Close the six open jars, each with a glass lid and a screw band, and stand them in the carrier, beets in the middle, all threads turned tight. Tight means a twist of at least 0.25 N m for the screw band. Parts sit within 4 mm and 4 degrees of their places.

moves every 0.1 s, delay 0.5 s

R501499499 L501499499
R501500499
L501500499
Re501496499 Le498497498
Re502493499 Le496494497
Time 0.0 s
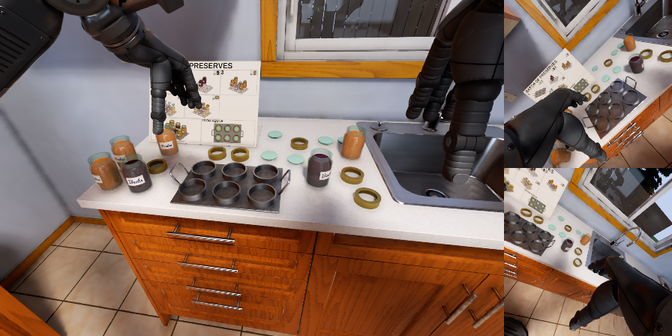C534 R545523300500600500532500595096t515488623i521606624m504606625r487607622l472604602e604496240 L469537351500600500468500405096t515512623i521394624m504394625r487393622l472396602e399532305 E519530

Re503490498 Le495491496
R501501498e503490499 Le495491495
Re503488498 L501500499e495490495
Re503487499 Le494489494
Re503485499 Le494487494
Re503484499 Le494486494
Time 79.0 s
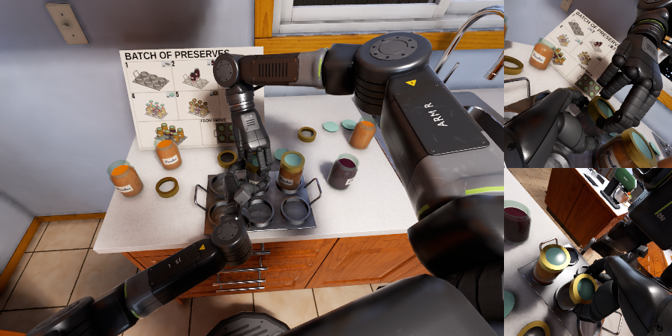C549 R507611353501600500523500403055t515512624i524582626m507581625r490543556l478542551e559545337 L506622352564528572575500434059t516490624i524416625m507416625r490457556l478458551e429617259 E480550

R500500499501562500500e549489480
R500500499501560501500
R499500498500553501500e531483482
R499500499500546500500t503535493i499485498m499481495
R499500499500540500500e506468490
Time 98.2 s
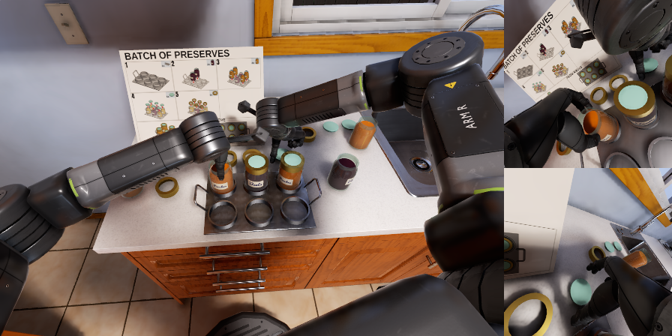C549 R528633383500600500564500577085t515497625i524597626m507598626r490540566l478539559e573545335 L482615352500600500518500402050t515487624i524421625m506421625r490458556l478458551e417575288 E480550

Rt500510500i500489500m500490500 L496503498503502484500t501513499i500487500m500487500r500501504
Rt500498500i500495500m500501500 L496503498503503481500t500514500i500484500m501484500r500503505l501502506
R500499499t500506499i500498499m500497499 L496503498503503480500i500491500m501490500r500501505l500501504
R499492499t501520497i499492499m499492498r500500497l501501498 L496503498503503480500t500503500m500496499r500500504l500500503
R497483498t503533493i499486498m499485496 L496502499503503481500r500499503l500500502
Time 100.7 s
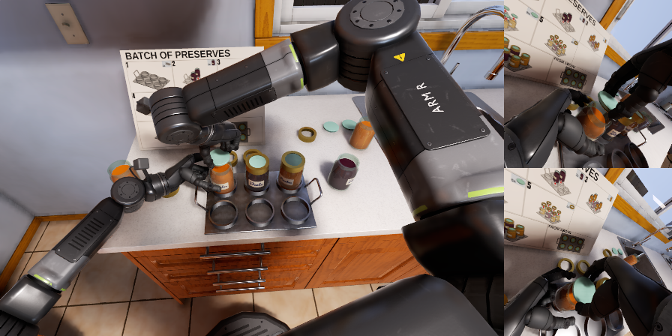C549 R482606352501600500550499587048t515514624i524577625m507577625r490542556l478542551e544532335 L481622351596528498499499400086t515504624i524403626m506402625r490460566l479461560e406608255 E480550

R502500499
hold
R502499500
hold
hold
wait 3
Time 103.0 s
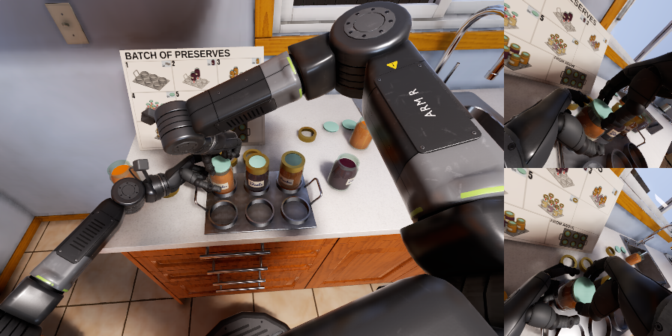C549 R483611351500600500550500587048t515514624i524577625m507577625r490542556l478542551e544535336 L481622351596528498498499400086t515504624i524403626m506402625r490460566l479461560e406608255 E480550

R501500499t501500500i500499500m500499500 L502499500t500488500i500510499m501512500
Rt500499500i500501500m500501500 L502498499t500487500i500511500m500513501
R501498498t500499500i500502500m500502500 Lt500488500i500513500m500512500
R500491498t500499500i500502500m500502500 Lt500488500i500513500m500512500
R501484500500499500500t500498500i500503500m500502500 Li499505500m500505499r500500499l500499499
R507481508500496500500t500494500i500508500m500508500r500500503l500499503 Lt501475497i499510500m499510498r500500497l501500497
R515485517500492500500t500490500i500513500m500513500r500499504 L500499498t502463493i498515499m499515496
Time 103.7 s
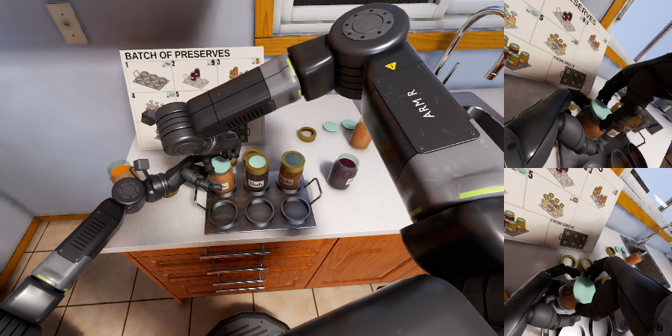C549 R483611352500600500550500587051t515512625i524578626m507577625r490542556l478542551e543536336 L481622352596528498498499400070t515496624i524410625m507411625r490460566l479461560e406608255 E480550

R524492529500486500500t500487500i500515500m500516500r500498508l501498506e537492500 Lt503465493r500500497l501500497
R530497537500482500500t500488500i500511500m500514500l500499504e545495499 Lt503465493i498519498m500519496r500500497l501500497
R533501540500480500500i500508500l500500503e549498497
R533503540500479500500r500500502l500500502 Lr500500497l500500498
R533504539500479500500r500500502
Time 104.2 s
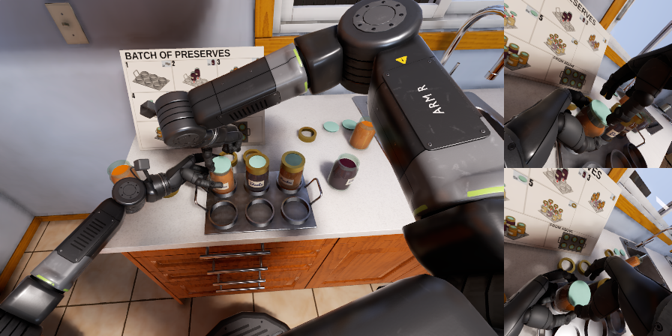C549 R485606355500600500545500589067t515505625i524587626m507587625r490542558l478541553e549532336 L481622351596528498498500400059t515490624i524415626m506415625r490460564l479461557e406608255 E480550

R534504538501479500500 Lt503464492r500499497l500499498
R536505537501479500500l501500501e541508490
R538506536501479500500e537507489
R539504533500480501500 Lr499499498l500499499
R541505530500479500500l500499501
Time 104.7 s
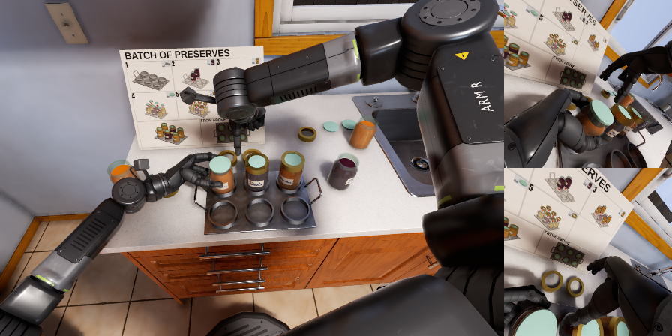C549 R500606374500600499513501599092t515493625i524601626m507600625r490540565l478540558e571532334 L481622351596528498498500400059t515490625i524416626m506416625r490460560l479461554e406608255 E480550

R543505527501479500500
R544506525501479500500 Lr500499499l500499499
R546506523501479500500e523510488
R545509520500479500500
R544514518501479500500
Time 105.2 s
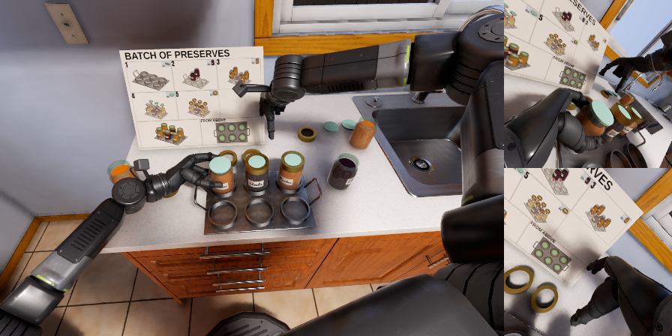C549 R519610391500600499478501598092t515493625i524601626m507600625r490540566l479539559e589537329 L481622351596528498498500400059t515490625i524416626m506416625r490459557l479459552e406608255 E480550

R541522515501479500500
R532529512501479500500
R521532508500480500500
R510528503500484500500
R503520500501490499500
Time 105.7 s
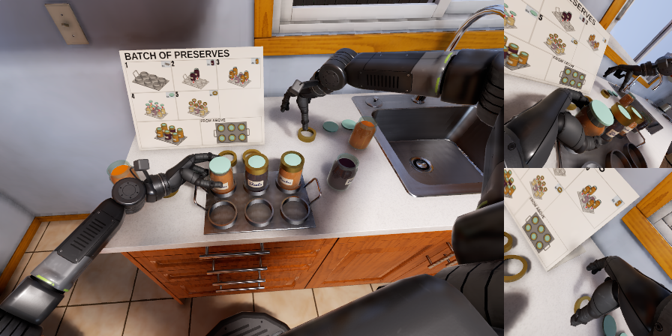C549 R541615403500600499445500584092t515493625i524601626m507600625r490540566l478539560e600544324 L481622351596528498498500400059t515490625i524416626m506416625r490458556l478458551e405608255 E480550

R500510499501495499500
hold
Lt501464492i499518498r500499500
hold
hold
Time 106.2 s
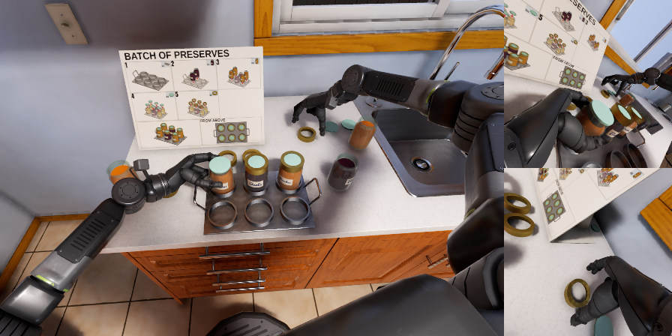C549 R551629407499600500424500565092t515493625i524601626m507600625r490540566l478539560e598557324 L481622351596528498498500400059t516490625i524416626m506416625r490458556l478458551e405608255 E480550

hold
hold
R498497498
hold
hold
hold
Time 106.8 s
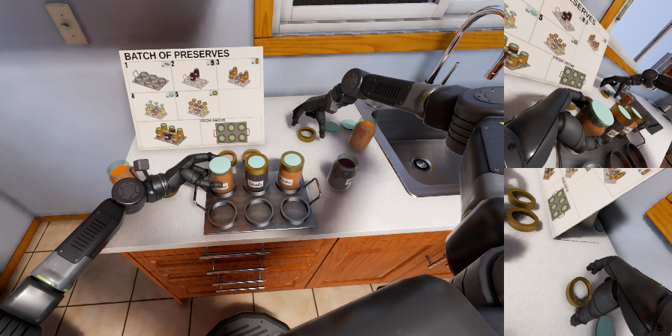C549 R551630407500600500423500564092t515493625i524601626m507600625r490540566l478539560e597558325 L481622351596528498499499400059t515490625i524416626m506416625r490457556l478458551e405608255 E480550

R499506499t500502500i500498500m500498500
R499513500t500507500i500493500m500492500
R499515500t500511500i500490500m500488500
R499511499t500510500i500490500m500488500
R499506499t500510500i500491500m500488500
Rt500510500i500491500m500488500
Rt500510500i500491500m500489500
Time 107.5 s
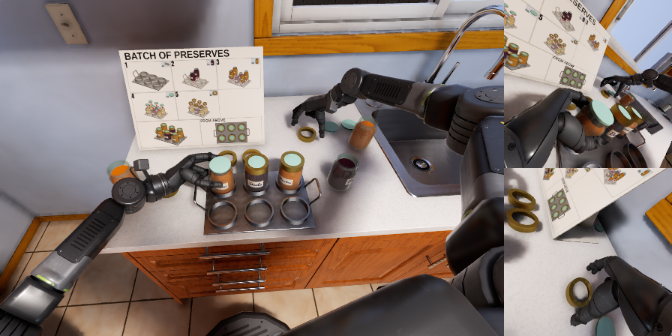C549 R551631407500600500423500564090t515495625i524599626m507599625r490540566l478539560e596559325 L481622351596528498499499400059t515490625i524416626m506415625r490457556l478458551e405608255 E480550

Rt500497500i500490500m499500500
Rt500505500i500500499m500497499
R500497498t501520498i499496499m500491497r500500497l501501498
R500490498t502535494i499491499m500485496e501493501
R498482498500499500500t502535493i499487498m499483495r500500497l501501497
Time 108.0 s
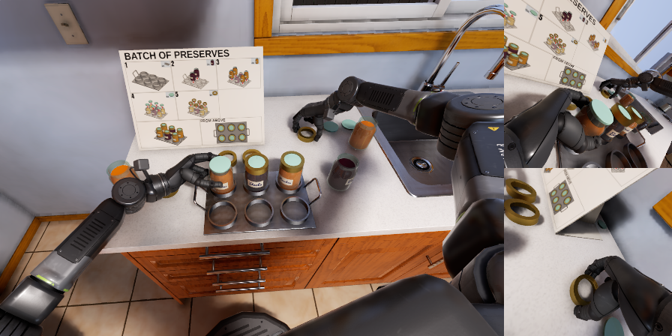C549 R551636407500600500423500564060t515509625i524585626m507582626r490540566l478539560e595561325 L481622351596528498499499400059t515490625i524416626m506415625r490457556l478458551e405608255 E480550

R490478495500495500500t502535492i499483498m499479495r500500497l501500497
R483479491500490500500i498482497m499478494r500500497
R476481489500485500500r500500497l500500498
R474483488500482500500t501536491i498483497r500500497l500500498
R472485487500480500500
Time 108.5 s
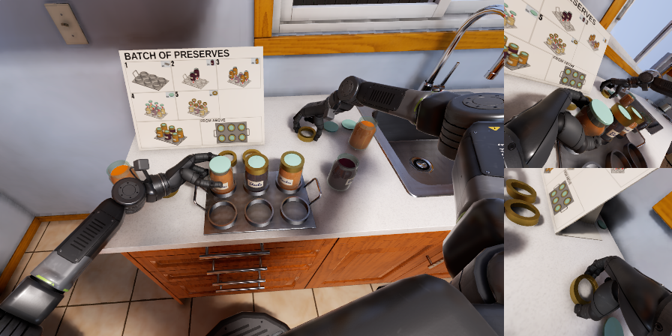C549 R551635407500600500423500564055t516511625i524581625m507581625r490540564l479539558e596560325 L481622351596528498498499400059t515490625i524416626m506415625r490457556l478458551e405608255 E480550

R472487487500480500500m500480495r500501497l500501498
R472488487500480500500e483497510
R472488487500480500500
R473488486500480500500t501536492r500501499l500501498
R473489485500480500500
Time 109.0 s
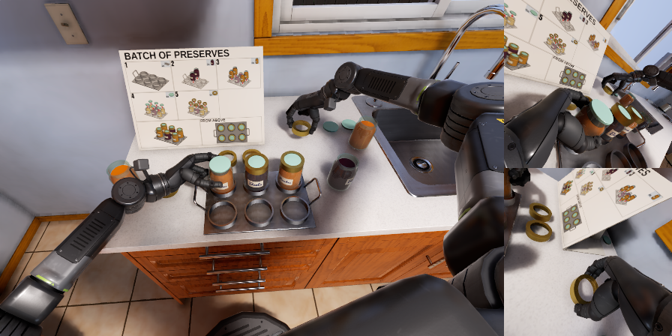C549 R541625403500600500411500546054t516511625i523580625m505580625r490540560l479540554e594557327 L481622351596528498498499400059t515490625i524416626m506415625r490457556l478458551e405608255 E480550

R473489484500480500500
R474489484500480500500t501535492i499485498r500501499
R473489482500480500500
R474489481500480500500
R475489480500480500500e481496507
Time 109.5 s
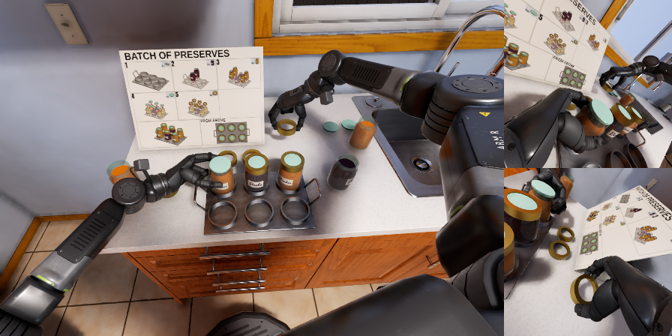C549 R528620397500600500401500513054t515511625i523580625m505580625r490541557l478541551e586556331 L481622351596528498498499400059t515490625i524416626m506415625r490457556l478458551e406608255 E480550

R477489480500480500500t501534493r499501500e481493506
R477490479500480500500e481496506
R477489478500480500500e481497505
R478491477499480500500e481499504 Le499499501
R478488476500480500500e481497505
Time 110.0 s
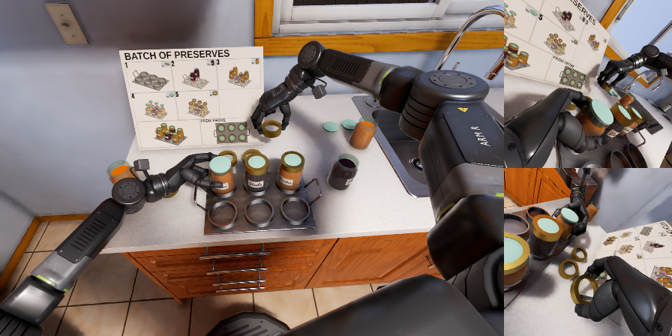C549 R515615389500600500402500479054t515511624i523580625m505580626r490542556l478541551e578555334 L481622351596528498498499400059t515490625i524416626m506415625r490457556l478458551e406608255 E480550

R479491475500479500500e481496504
R480489475500480500500e483497503
R481490475500480500500e482497503
R481492474500480500500e480498504
R480489475500480500500
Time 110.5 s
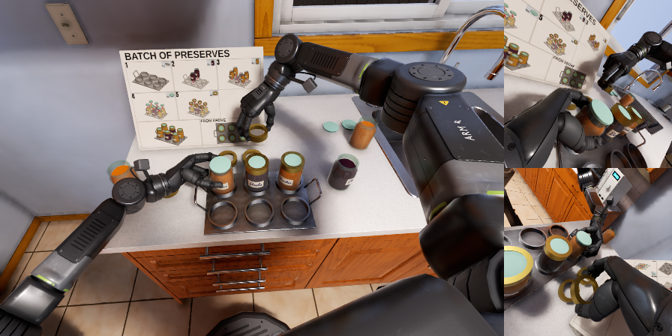C549 R505611379500600500415500447054t515511624i523580625m505580626r489543556l478541551e570553336 L481622351596528498499499400059t515490625i524416626m506415625r490457556l478458551e405608255 E480550

R480492474500480500500
R481493474500480500500
R481493474500480500500
R481494474500480499500
R481496475500482499500
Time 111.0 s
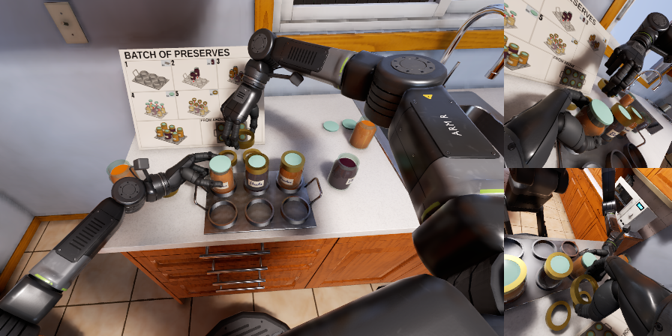C549 R495606368500600500439500421054t514511624i523580625m505580626r489543556l478541551e562551337 L481622351596528498498499400059t515490625i524416626m506415625r490457556l478458551e405607255 E480550

R485501480500486500500e483499499
R491504486500491500500e489499499
R496504492
R499501497499499500500
hold
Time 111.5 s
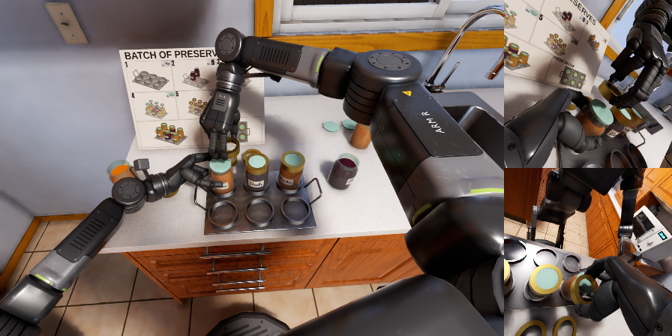C549 R486603356500600500469500405054t514511624i523580625m505580626r489543556l478541551e552550337 L481622351596528498498499400059t515490625i524415626m506415625r490457556l478458551e405607255 E480550

R500499499
hold
hold
hold
R501499499501500500500
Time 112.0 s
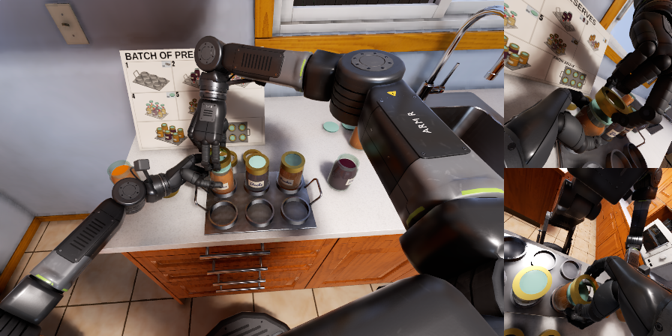C549 R483605351500600500480500402054t514511624i523580625m505580626r489543556l478541551e549550337 L481622351596528498499499400059t515490625i524416626m506415625r490457556l478458551e406607255 E480550

hold
R501499499
Lt503465492i498519498
hold
hold
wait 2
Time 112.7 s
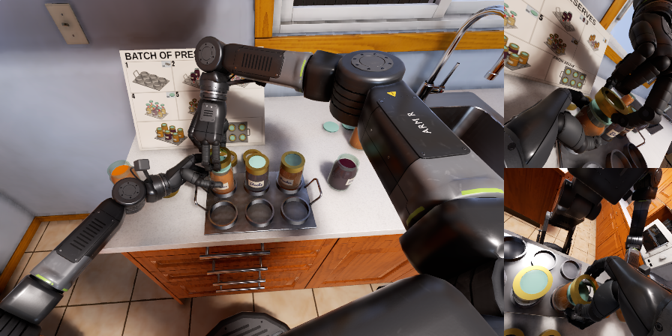C549 R483605351500600500480500402054t514511624i523580625m505580626r489543556l478541551e549550337 L481622351596528498499499400059t515490625i524415626m506415625r490457556l478458551e406607255 E480550

Rt503534493
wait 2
R501504499500496500500
R502509499500491500500
R501511499500485500500
R501508499500481500500
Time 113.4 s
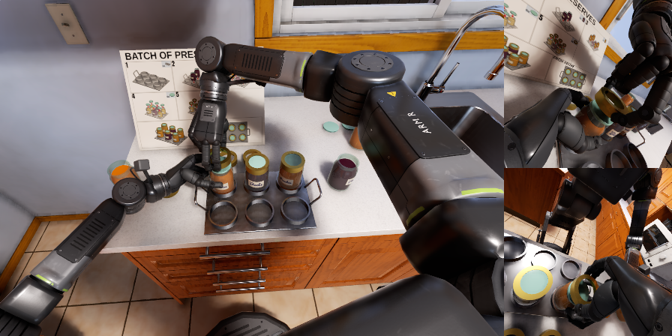C549 R483605351500600500480500402054t515511625i523580625m505580626r489543556l478541551e549550337 L481622351596528498498500400059t515490625i524416626m506416625r490457556l478458551e406607255 E480550

R500505499500479500500
R501504499500478500500
R500503499500478500500
R500503499500479500500e482496496
R500502500500479500500t501534493
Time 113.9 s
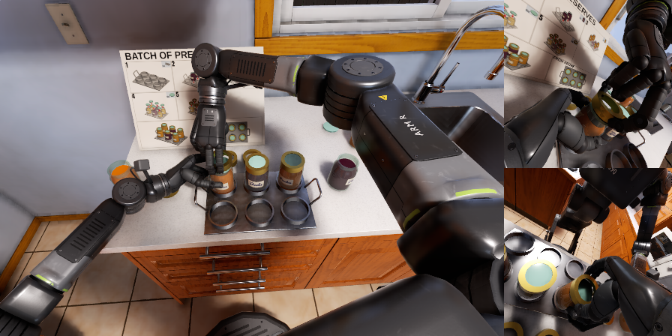C549 R483609351500600500497500400054t516511625i523580625m505580626r489543556l478541551e544552337 L481622351596528498498500400059t515490625i524416626m506416625r490457556l478458551e406607255 E480550

R500501500500480500500
R501501500501483500500
R501502499501487500500
R501501499
hold
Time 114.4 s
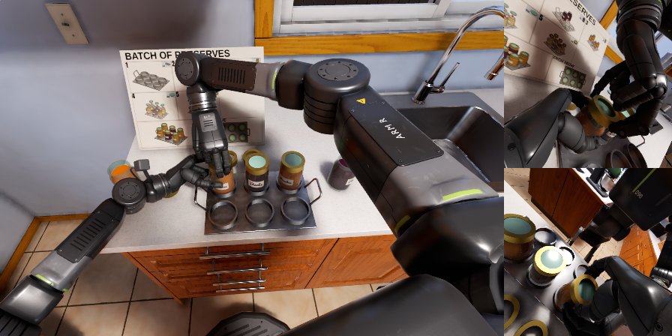C549 R483611351499600499533500406054t515511625i523580625m505580626r489543556l478541551e535552335 L481622351596528498499500400059t515490625i524416626m506416625r490457556l478458551e406607255 E480550

hold
R501500500500511500500
R501500499500525500500
R500500499500540500500e527504505
R500500498500550500500
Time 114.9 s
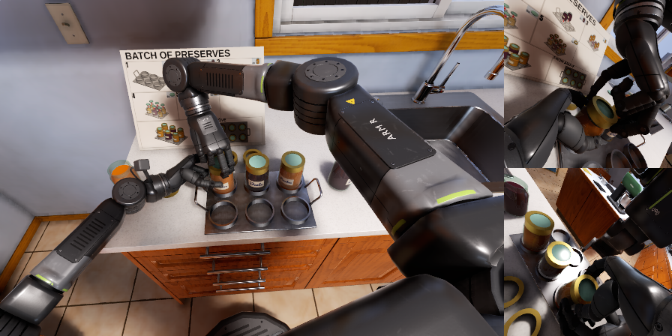C549 R483611351500600500550500414054t515511625i523580625m505580626r489543556l478541551e532552335 L481622351596528499499500400059t516490625i524416626m506416625r490457556l478458551e406607255 E480550

R500500498500557500500e549503507
R500500498500558500500
R499500499500558500500e557499500
R498500499500557501500
R498500499500557501500e552491494
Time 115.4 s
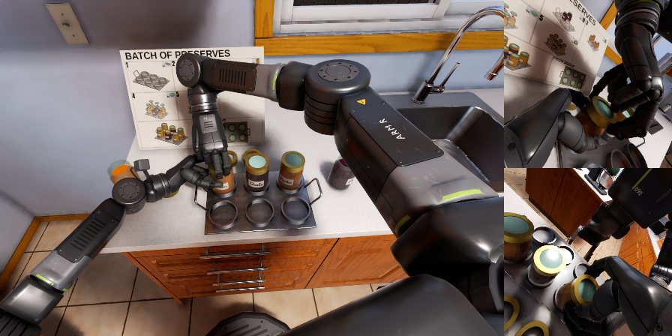C549 R483612351500600500507500400054t514511624i524580625m506580626r489543556l478541551e541554337 L481622351596528498499500400059t515490625i524416626m506416625r490457556l478458551e406607255 E480550

R498501499500556501500
R498500499500552501500e534479492
R498500499500546501500e523472493
R498500499500541500500
R498500499500537500500e501466496
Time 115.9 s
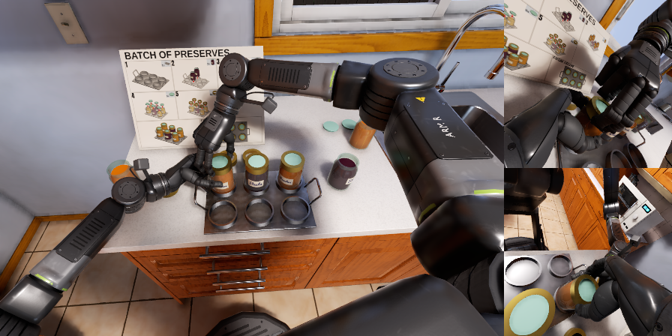C549 R482611351501600500422501438054t515511624i524580625m506580626r489543556l478541551e567552337 L481622351596528498498500400059t516490625i524416626m506416625r490457556l478458551e405607255 E480550

R498500498500533500500
R499500498500531501500e500489498 Lt501465492
R499501498500533500500e504512501
R499501499500538500500e502530504
R499500500500543500500
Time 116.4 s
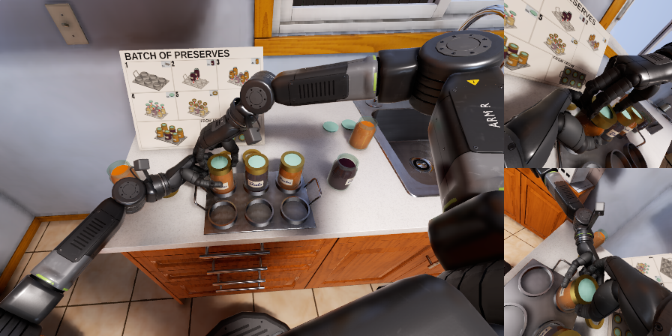C549 R482612351501600500400501504054t515510625i524579625m506580626r489543556l478541551e577542334 L481622352596528498498499400059t515490625i524416626m506416625r490457556l478458551e405607255 E480550

R499500500500549500500
R499500500501554500500e466507509
R499500500501557500500 Le499501501
R499500500500557499500t504533493i498487498m501481494e449506507
R500500500500558499500
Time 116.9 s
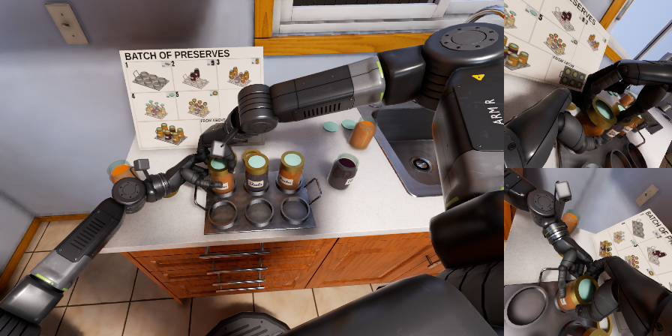C549 R482612351500600499419501558054t514510624i524579625m506580626r489543556l478541551e577540334 L481622351596528498498499400059t515490624i524416626m506416625r490457556l478458551e405608255 E480550

R500499499500558499500e448507501
R500500499500557499500t504536492i499486498m499480494e450500498
R501500499499557499500e449484494
R501500498499558499500t505537492e453485492
R501500498500557499500e461490491
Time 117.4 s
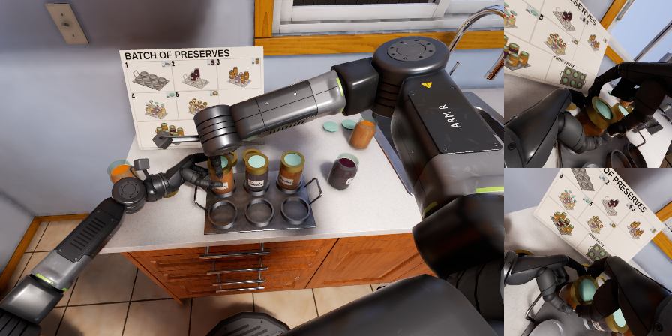C549 R482612352499600500506500600054t514510624i523579625m507580625r489543556l478541551e557546338 L481622352596528498498499400059t515490624i524416626m506415625r490457556l478458551e405607256 E480550

R501500498499548499500e470494492
R500499498499538500500t505535492e477493493
R500499498499522500500
R500499498500510500500
hold
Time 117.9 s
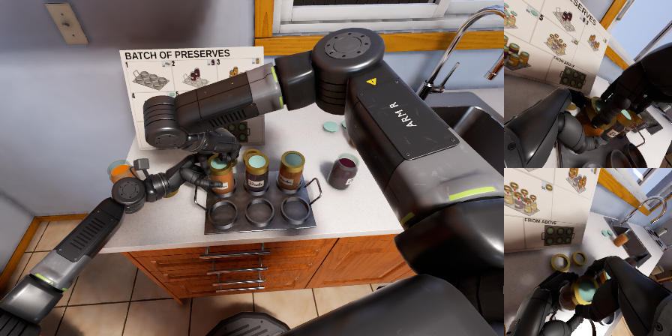C549 R483612352500600500586500551054t514510624i524579625m506580625r489543556l478541551e535542335 L481622352596528498498499400059t515489624i524415626m506415625r490457556l478458551e405607256 E480550

hold
R500499499499498500500t503528495i499489498m500484496
R500499499499497500500t501511500i499496500m500494499
Rt500499500i500501500m500501500
R500499499499497500500t500499500i500501500m500501500
